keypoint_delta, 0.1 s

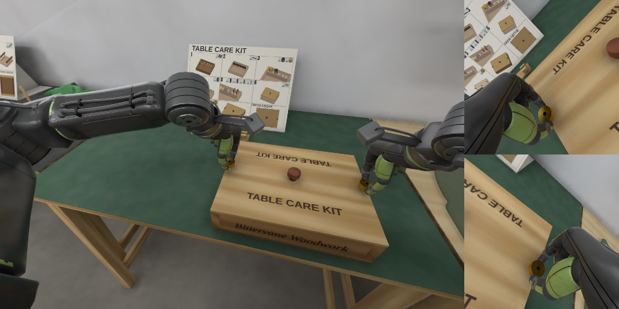R 298 321 301, 0 100 0, 23 0 97, 12, tips 16 28 124, 15 64 125, 7 45 62, -10 43 56, -22 42 51. L -8 318 374, 0 100 1, -43 0 -90, 11, tips 15 -29 124, 15 -65 125, 7 -45 63, -10 -43 56, -22 -42 51. Base. Camera 416, 0 63 78, 100 0 0

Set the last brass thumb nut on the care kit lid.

R500501500503499512498499489t501511497i501490497m500499501r500500500l501500500 L500501500504500510495500490t500489497i502511497m500500500r500500500l501500500 B500500500
